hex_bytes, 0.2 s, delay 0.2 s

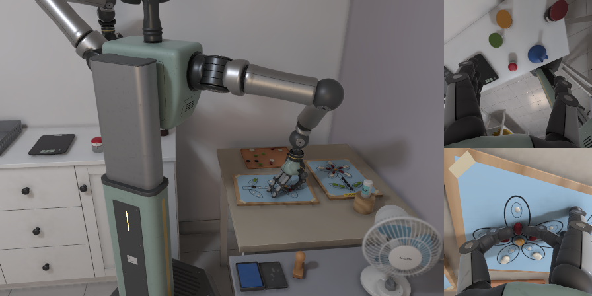R 293 824 1286, -7 100 -3, -93 -8 -36, 13, tips 0 -17 128, 23 88 140, 0 14 131, -23 85 141. L -508 412 1701, 0 100 0, 91 0 -42, 126, tips 0 76 145, 23 -74 147, 0 -74 147, -23 -74 147. Base. Camera 839, 1 44 90, 100 -1 0

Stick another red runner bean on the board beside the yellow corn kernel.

78C7EF75D808803810E388008008008008237EB80080080080082C7E9800800800800800800000800800800800800800800800800800800800800800800
